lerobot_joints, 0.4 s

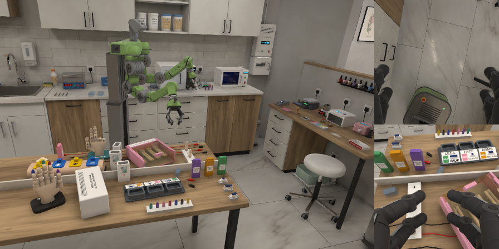R joints 39 -19 84 56 6 -101 152, 432 -614 245, 17 -68 -72, -97 -24 0, 29, tips 19 -23 147, 18 23 147, -18 23 147, -18 -22 147. L joints 12 -12 93 47 122 148 -133, 543 284 260, 26 2 -96, 45 -89 10, 126, tips 18 74 147, 18 -74 147, -18 -74 147, -18 74 147. Torso joints 734. Base. Camera 526 -2093 836, -1 93 -38, 100 3 5
{"right_j1.pos": 39.1, "right_j2.pos": -19.1, "right_j3.pos": 83.9, "right_j4.pos": 55.9, "right_j5.pos": 6.3, "right_j6.pos": -100.6, "right_j7.pos": 152.3, "right_grip.pos": 23, "right_thumb_x.pos": 18.7, "right_thumb_y.pos": -22.5, "right_thumb_z.pos": 146.6, "right_index_x.pos": 18.4, "right_index_y.pos": 22.7, "right_index_z.pos": 146.9, "right_middle_x.pos": -18.4, "right_middle_y.pos": 22.6, "right_middle_z.pos": 146.9, "right_ring_x.pos": -18.4, "right_ring_y.pos": -22.3, "right_ring_z.pos": 146.8, "left_j1.pos": 11.7, "left_j2.pos": -11.9, "left_j3.pos": 92.9, "left_j4.pos": 47.2, "left_j5.pos": 122.0, "left_j6.pos": 147.9, "left_j7.pos": -133.3, "left_grip.pos": 100, "left_thumb_x.pos": 18.4, "left_thumb_y.pos": 74.0, "left_thumb_z.pos": 146.6, "left_index_x.pos": 18.4, "left_index_y.pos": -74.1, "left_index_z.pos": 146.5, "left_middle_x.pos": -18.4, "left_middle_y.pos": -74.1, "left_middle_z.pos": 146.5, "left_ring_x.pos": -18.4, "left_ring_y.pos": 74.1, "left_ring_z.pos": 146.5, "t1.pos": 733.6, "forward.pos": 0.0, "left.pos": 0.0, "turn_left.pos": 0.0}

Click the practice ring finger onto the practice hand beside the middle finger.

{"right_j1.pos": 39.6, "right_j2.pos": -19.6, "right_j3.pos": 84.1, "right_j4.pos": 56.4, "right_j5.pos": 6.6, "right_j6.pos": -100.3, "right_j7.pos": 151.9, "right_grip.pos": 23, "right_thumb_x.pos": 18.7, "right_thumb_y.pos": -22.5, "right_thumb_z.pos": 146.7, "right_index_x.pos": 18.4, "right_index_y.pos": 22.6, "right_index_z.pos": 147.0, "right_middle_x.pos": -18.4, "right_middle_y.pos": 22.3, "right_middle_z.pos": 147.0, "right_ring_x.pos": -18.4, "right_ring_y.pos": -21.8, "right_ring_z.pos": 147.0, "left_j1.pos": 11.5, "left_j2.pos": -12.7, "left_j3.pos": 93.6, "left_j4.pos": 47.6, "left_j5.pos": 121.7, "left_j6.pos": 148.1, "left_j7.pos": -133.4, "left_grip.pos": 100, "left_thumb_x.pos": 18.4, "left_thumb_y.pos": 74.0, "left_thumb_z.pos": 146.6, "left_index_x.pos": 18.4, "left_index_y.pos": -74.1, "left_index_z.pos": 146.5, "left_middle_x.pos": -18.4, "left_middle_y.pos": -74.1, "left_middle_z.pos": 146.5, "left_ring_x.pos": -18.4, "left_ring_y.pos": 74.1, "left_ring_z.pos": 146.5, "t1.pos": 733.6, "forward.pos": 33.6, "left.pos": 16.8, "turn_left.pos": 5.4}
